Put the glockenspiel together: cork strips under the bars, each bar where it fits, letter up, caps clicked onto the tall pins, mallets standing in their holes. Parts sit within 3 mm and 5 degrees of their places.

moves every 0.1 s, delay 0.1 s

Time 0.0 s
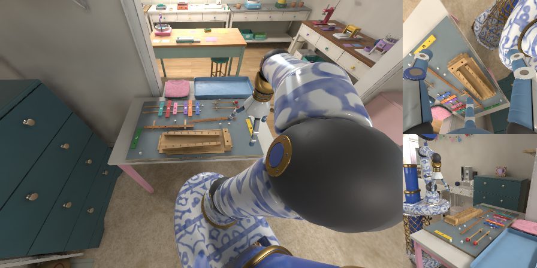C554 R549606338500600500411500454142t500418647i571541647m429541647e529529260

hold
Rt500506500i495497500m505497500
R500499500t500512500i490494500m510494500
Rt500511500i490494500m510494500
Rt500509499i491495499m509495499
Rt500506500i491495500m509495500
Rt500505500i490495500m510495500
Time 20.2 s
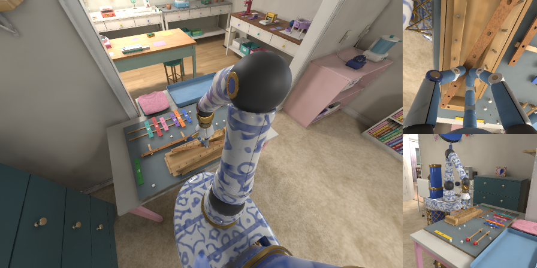C554 R504654349500600501468500595005t500482646i506503646m495503646e523531297

R498501488499481500500
R499500494499489501500
hold
R500500500500499500500
hold
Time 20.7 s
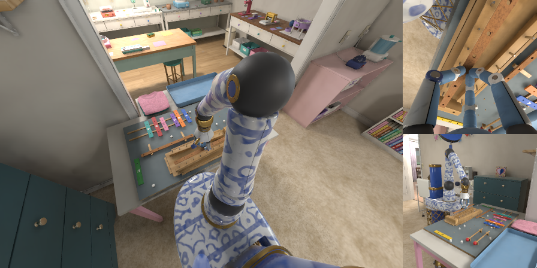C554 R503654345500600500450500587005t500482646i506503646m495503646e522531295

hold
R502505497
R504510494
R504512493500499500500
R503511494
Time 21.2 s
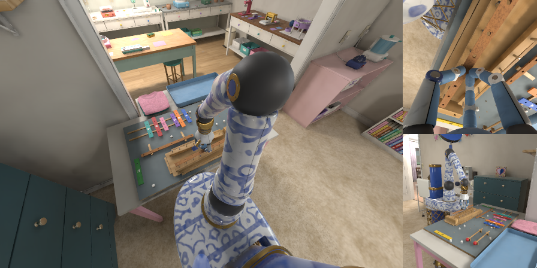C554 R504658343500600500450500587005t500482646i506503646m495503646e523531296

R502510496
R501509499
R500508500
R500508500
hold
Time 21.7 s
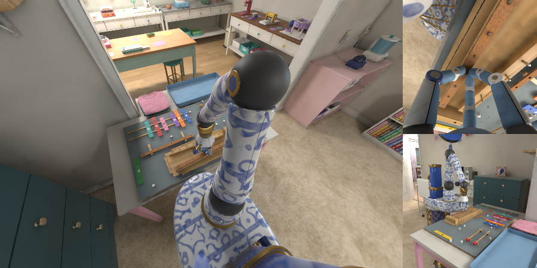C554 R505662342500600500450500586005t500482646i506503646m495503646e524532300

R500502500
hold
hold
Rt500510495i488493491m511493491
Rt500503498i499499496m500499497
Rt500495500i512507500m488507500
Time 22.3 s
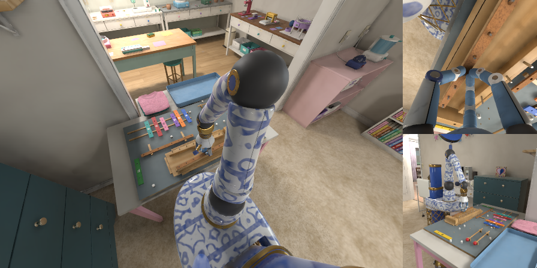C554 R505663342500600500450500586005t500482646i506504646m495504646e524533301

Rt500492501i517509501m483509502
Rt500491502
R500501500t500491502
Rt500493502
Rt500499500
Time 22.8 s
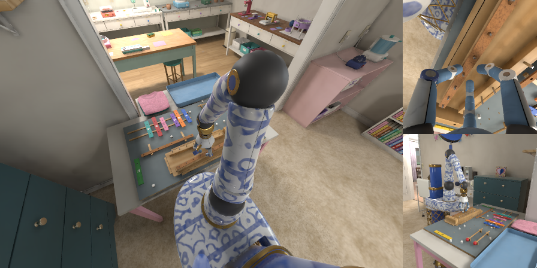C554 R505663342500600500450500586036t500473647i522512646m478512647e524533302

R500499500t500502500
hold
R500499500
hold
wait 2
R500492500t500499500i501501500m499501500
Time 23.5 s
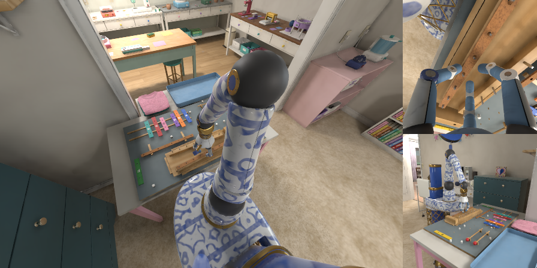C554 R505663342500600500450500586036t500474647i523513646m478513647e524533301

R498485501
R487480504
R473479508500501500500
R459485513
R449492515500502500500
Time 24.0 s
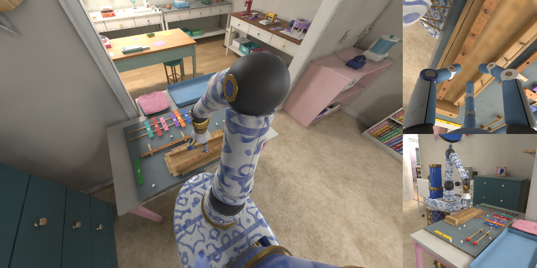C554 R494654346500600500450500587038t500473647i524514646m477514647e520531297

R445498517
R444499517500502501500
R445500517e485516533
R446501516500502501500
R449503515
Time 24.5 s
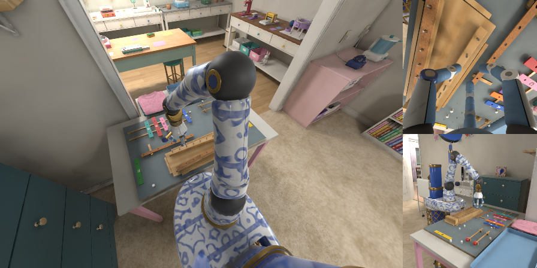C554 R466653354501600500454501589038t500473647i524514646m477514647e512539313

R456503513
R470503509501501501500
R481503506
R491502503
hold
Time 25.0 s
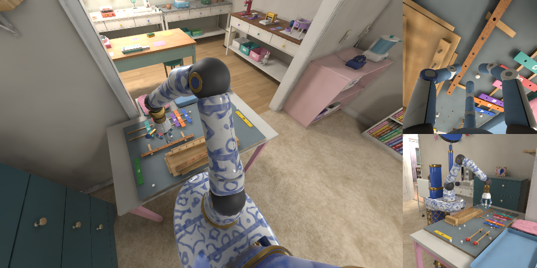C554 R451655359500600500455500589038t500473647i524514646m477514647e504544320

hold
hold
R500507499
R500515498
R499524499
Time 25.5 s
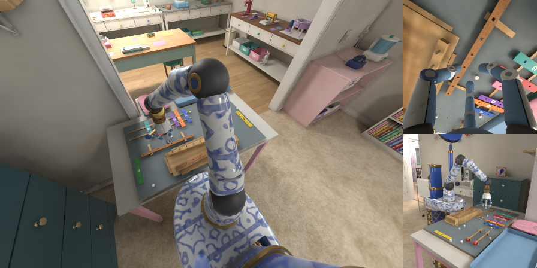C554 R451658358500600500455500589038t500473647i524514646m477514647e503545322

R500528499
R500525500
R500516500
R500508500
hold
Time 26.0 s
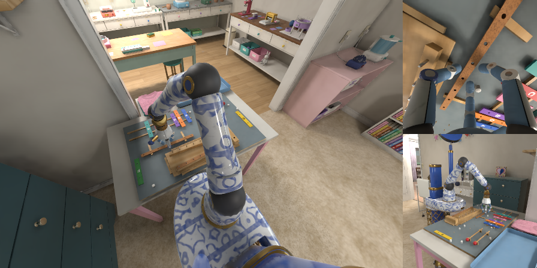C554 R451669358500600500455500589038t500473647i524514646m477514647e500550326

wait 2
Rt500506500i496498500m505497500
hold
Rt500506500i496498500m505497500
Rt500506500i496498500m505497500
Rt500506500i496498500m505497500
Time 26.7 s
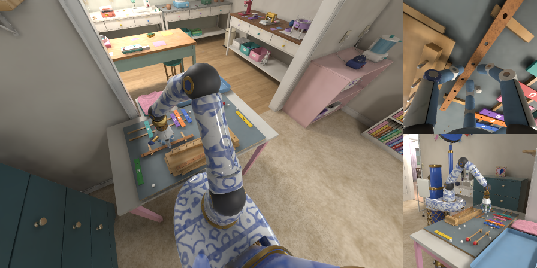C554 R451669358500600500455500589028t500479647i520512646m481511647e500550326

Rt500506499i496497500m505497499
Rt500500499i496497500m506496499
Ri496497500
Ri496497500m505496500
Ri495497500m505496500
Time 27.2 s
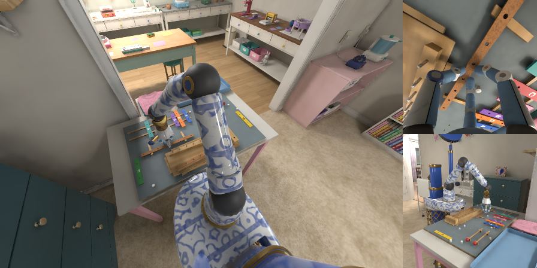C554 R451668358500600500455500589018t500481647i515509647m487509647e500550326

Ri495497500m505496500
Ri495497499m506495499
Ri495496499m506495499
Ri495496499
Ri496497500m504496499
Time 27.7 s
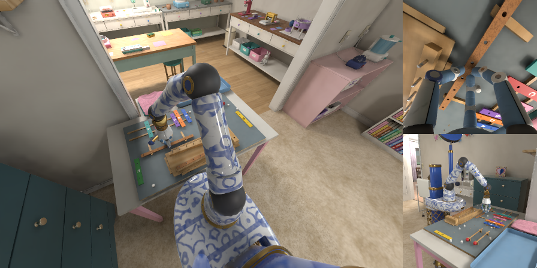C554 R451668358500600500455500589011t500481647i510506647m492506648e500550326

Ri495497500
Rt500503499i496497497m506495496
Rt500508497i490493493m512492492
Rt500513495i484490489m518488488
Rt500513494i483490488m519488487
R500497499
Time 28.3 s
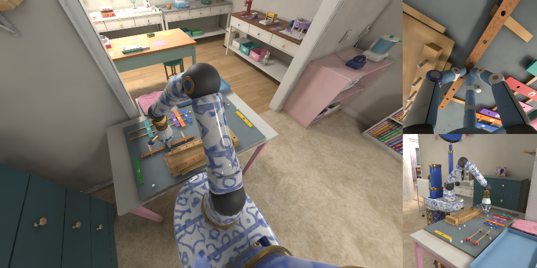C554 R451668358500600500455500589005t500483646i506504647m495504647e500550326

R500490500
R503481500i484490489
R506472501500501500500
R518471502t500513494
R536475504500501500500
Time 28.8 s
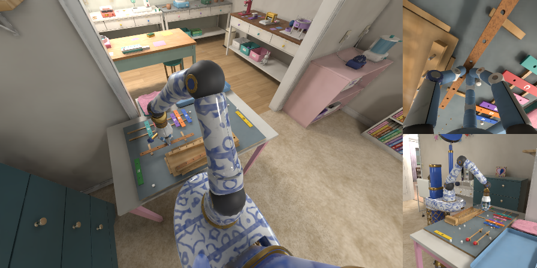C554 R452659358500600500455499589005t500482646i506504646m496504647e505544320

R551484505499502500500e531484483
R559492506499502499500e531487485
R559498506499502499500
R554501505500502499500
R544503504500502499500
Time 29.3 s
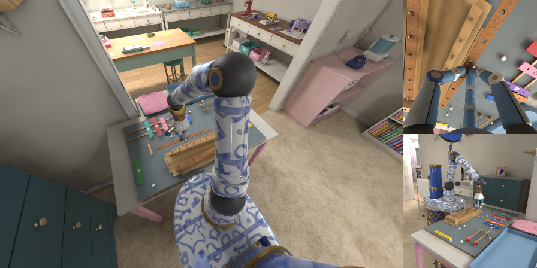C554 R480654361500600500458500591004t500482646i507503646m496503647e519538312

R531503503
R518502502
hold
hold
hold
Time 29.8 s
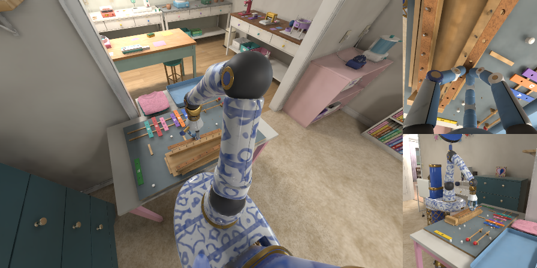C554 R491655362500600500459500591004t500482646i507503646m496503647e522537311

R502502496500501499500
R504505493
R504507493501500499500
R502508496
R501508498500500499500
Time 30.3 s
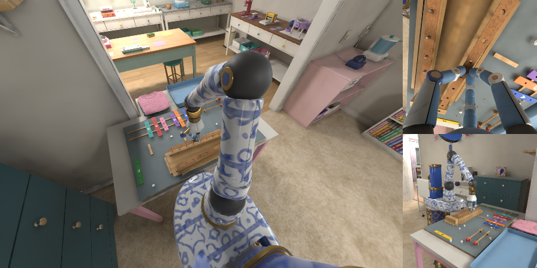C554 R493657360501600501460500592004t500482646i507503646m496503647e522537310

R500507499
R500506500
R500507500
R500508500
R500508500
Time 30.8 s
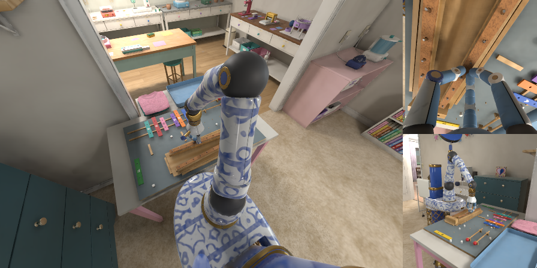C554 R493661360502600500460501592004t500482646i507503646m496503647e521538314

hold
hold
hold
Rt500513494i484491489m517490488
R500501500t500508496i491495493m509494492
Rt500499499i505503499m493503498
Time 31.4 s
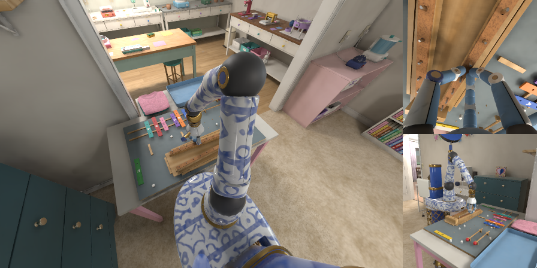C554 R493663360502600501460500592004t500482646i507503646m496503647e521539314

Rt500493500i515509500m483509500
Rt500492501i515509501m483509501
Rt500491501
Rt500493501
Rt500498500
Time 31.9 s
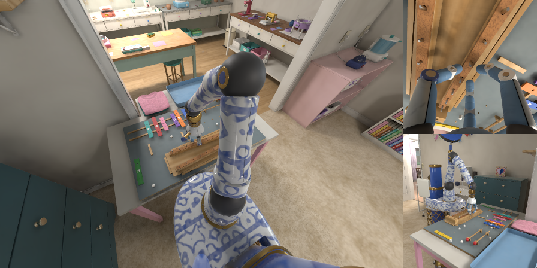C554 R493663360502600501460500592033t500474647i521512646m479512647e521539315

Rt500501500i501501500
hold
R500499500
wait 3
R500492500t500495500i505503500m495503500
R498484502500498500500
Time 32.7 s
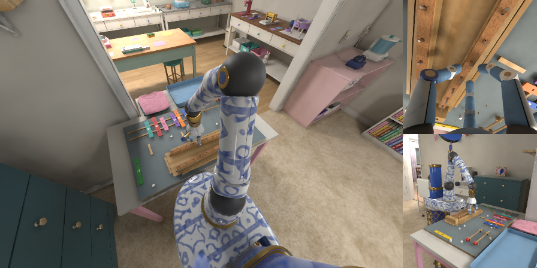C554 R493662359502600500460501592037t500473647i523513646m477513647e521538314

R488479509500489500500i504502500
R475480517499479500500
R463487526499470500500
R456493531499463501500e496521534
R452498533499460501500e494527539
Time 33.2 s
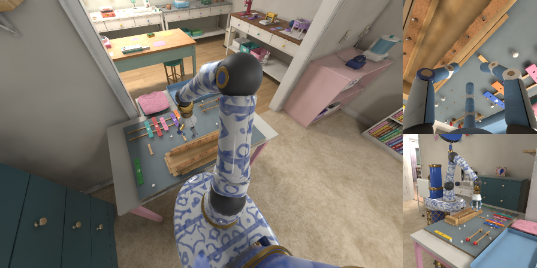C554 R479653370502600500426502568046t500469647i527515647m473515647e520542320

R452499534500460501500
R451500534500460501500
R452501533500461501500
R452504533501460501500
R452507533501461502500
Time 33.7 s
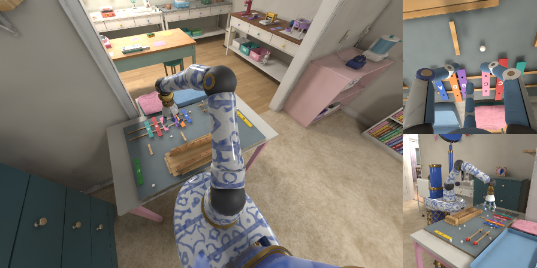C554 R456653385501600499400502509046t500469647i527515647m473516647e513556336

R457512529501465502500
R465517524501471501500
R475516517501479501500
R484513511501487501500
hold
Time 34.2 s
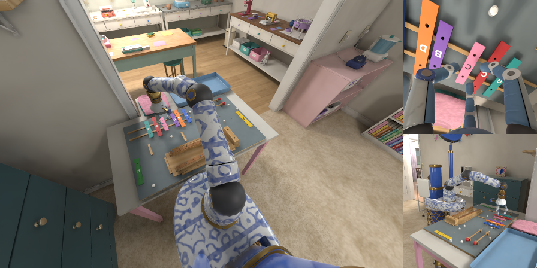C554 R437661398500600499410500456046t500469647i527515647m473516647e497579347

R498502501502498500500
hold
hold
R499509500500501500500
R499517499
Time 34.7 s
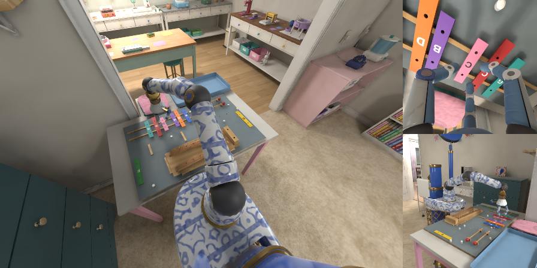C554 R437662398500600500411500455046t500469647i527515647m473516647e496580347

R499520499
R500516499
R500510500
hold
hold
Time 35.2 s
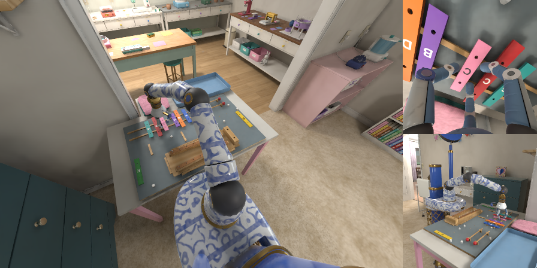C554 R436669398500600500411500455046t500469647i527515646m474515646e495582348

Rt500505500i496498500m504498500
hold
Rt500505500
Rt500505500i496498500m505497500
Rt500505500i496498500
Rt500505500i496498500m505497500
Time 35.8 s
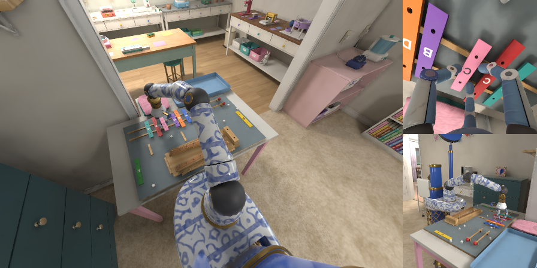C554 R436669398500600500411500455037t500475647i523513646m475515647e495582348

Rt500499500i496498500m506497500
Rt500499499i496497500m506496499
Ri496497500m507496499
Ri495497500m507496499
Ri495497500m506496499
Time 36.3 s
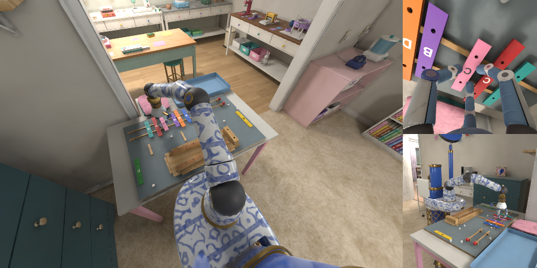C554 R436669398500600501411500455033t500475646i519511647m477513648e495582348

Rt500499500m505496499
Ri495496499m505496499
Ri495495499m505497499
Ri495495499m505497500
Ri495495499m504497500
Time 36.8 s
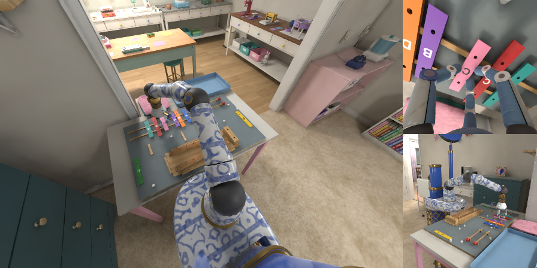C554 R436669398500600500411500455025t500473647i514510648m485510647e495582348

Rt500501500i494495499m504497500
Rt500501500i494495499m505496499
Ri494494499m506496499
Rt500501500i493494498m506496499
Ri493493498m505495499
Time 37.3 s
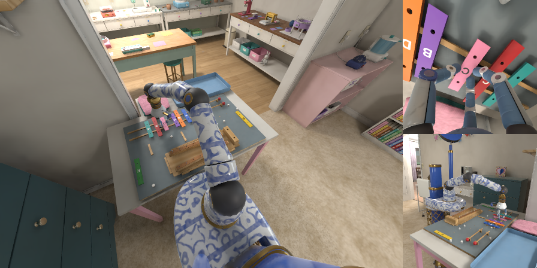C554 R436669398500600500411500455021t500472647i510509649m488508647e495582348

Rm505495499
Rm506495499
Rt500507498i491492494m507494495
Rt500508497i491492493m508494494
hold
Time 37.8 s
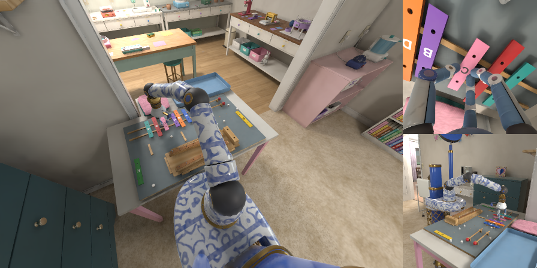C554 R436669398500600500411500455014t500471647i505506647m493506647e495582348

R501500500i492493495
R501499500
R501495501i492493495
R501488501t500505499i491494495m508495496
R504479499t500507498i490493494m509495495e509490498
R509471496i489493493m510495494
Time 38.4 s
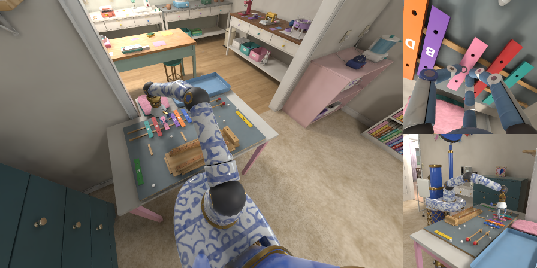C554 R436666398500600500411500455010t500474646i505503647m493503646e495581347

R522471492t500509497i488493492m511494493
R539478484t500510496i487492491m512494492
R553487479t500511496i486492490m513493491
R560494477i485491490m514493491
R560498477t500513495i484491489m515492490
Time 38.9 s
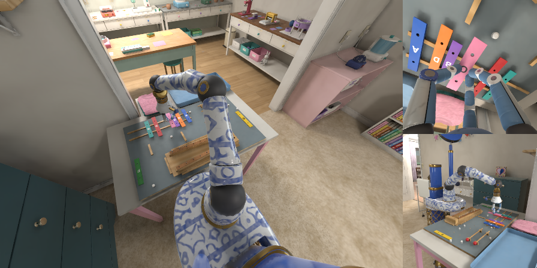C554 R454655391500600501411500455010t500474646i505503646m493503646e515562341

R561499476i483490488m516492490
R562499475t500514494i482490487m517491488e543476475
R561500476t500515494i482489486m518491488e540479473
R560500477t500516493i481489485m519490487
R560500476t500517493i480488484m520490486
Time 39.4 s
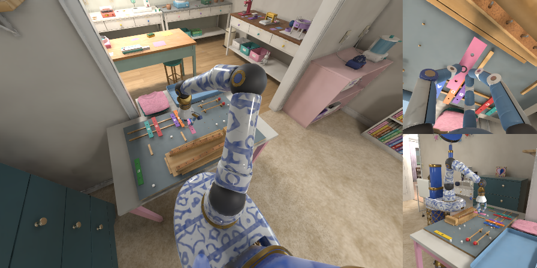C554 R483654380500600501411500455009t500474646i504503646m494503646e533552330

R560500476t500518492i479488483m521489485
R561500476t500519492i478487483m521488484
R557501478t500520491i477486481m522488483
R553502479i476486480m523487482
R543503483t500521490i476485479m524487481
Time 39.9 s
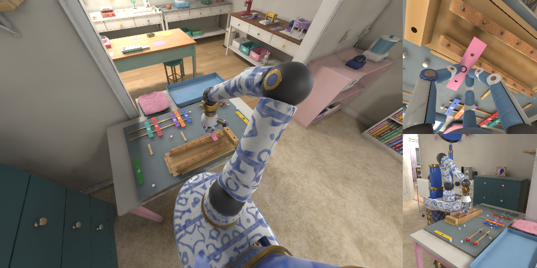C554 R517655367500600501411500455009t500474646i504503646m494503646e549542309

R530502488t500522490i475485478m525486480
R516501494t500523489i474485477m526486479
R507501498i473484476m526485478
Rt500524488i472484475m527485477
R500500500t500525488i472483474m528485476
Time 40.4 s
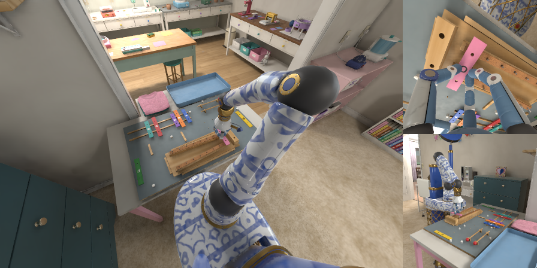C554 R528656363500600500411500455009t500474646i504503646m494503646e551541305

Rt500526487i471483473m529484475
R500500501498499499500t500527486i470482471m529484473
R500503502496498498500m530483473
R499505503496498498500
R499506501
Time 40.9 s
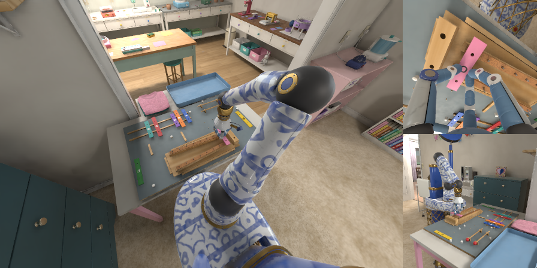C554 R528657363502600496412500453009t500474646i504503646m494503645e552542308

R500506500499500499500
R500506500
R500507500500500500500e505505504
R500508500
R500506500
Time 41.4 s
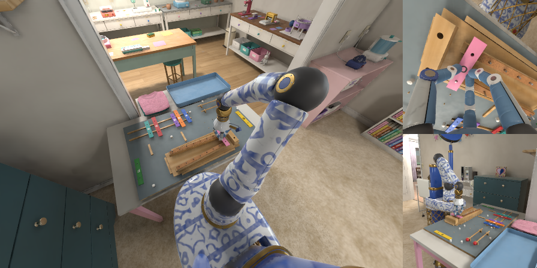C554 R528660363503600495412500453009t500474646i504503646m494503645e553544311

hold
hold
hold
R500500500t500525488i473484475m526485477
Rt500514494i491494490m509495491
Rt500501499i513507499m488507500
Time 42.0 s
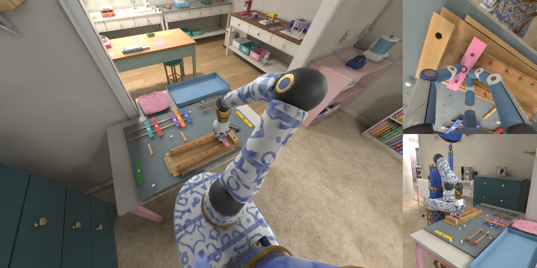C554 R528661363503600495412500453009t500474646i504503646m494503645e553545312

Rt500496501i521512501m480511502
R500500500t500495501
Rt500494501i514507502m488507502
hold
hold
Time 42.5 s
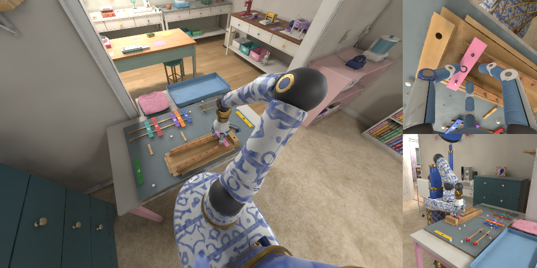C554 R528661363503600495412500453042t500469647i525514647m475514647e553545312

Rt500499500
Rt500501500m499501500
Rt500502500
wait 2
Rm499501500
hold
R499495500t500499500i501501500m497502500
R498488500
R491483506m498501500
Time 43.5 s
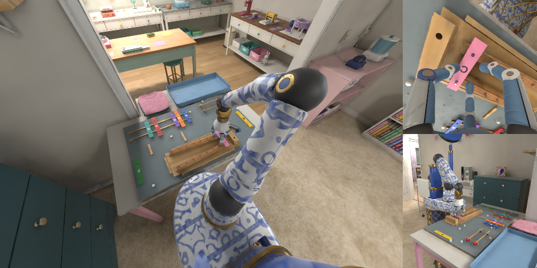C554 R528660363503600495412500453045t500470647i526515647m473515647e553544310

R477483515m501500500
R463487523500500501500m501500500
R453492528501500501500
R449497530
R447499531501501501500
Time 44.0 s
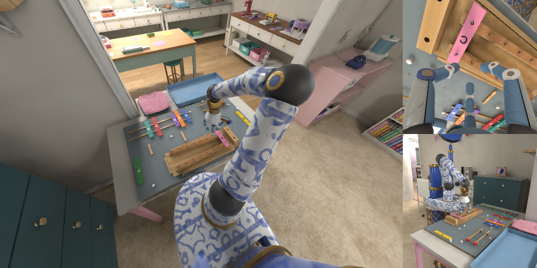C554 R511653373502600496412500453046t500469647i527515647m473516647e545547321

R448500531502501501500
R448500532e475522533
R447500532502500501500
R448500532502500501500
R447502532
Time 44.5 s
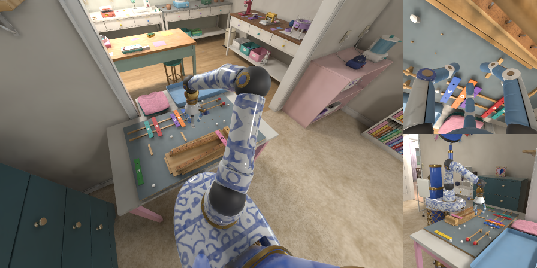C554 R483653390501600497411500454046t500469647i527515647m473516647e530559338

R447505532502501501500
R451509530
R458514526503500501500
R468517521
R480514514
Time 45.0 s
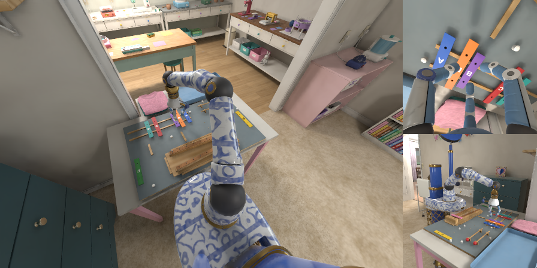C554 R460657404501600498411500455046t500469647i527515647m473516647e513573347

R489509508
R496504503
hold
hold
hold
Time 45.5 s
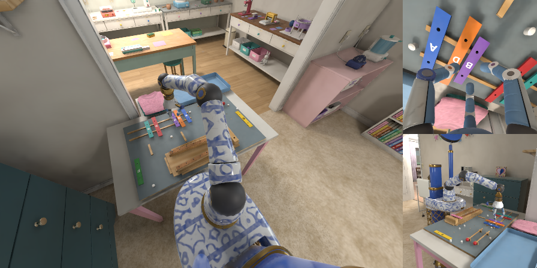C554 R454661407500600500411500455046t500469647i527515647m473516647e507579349

hold
R499509500500501500500
R498517499
R498520498
R499516499e503509503
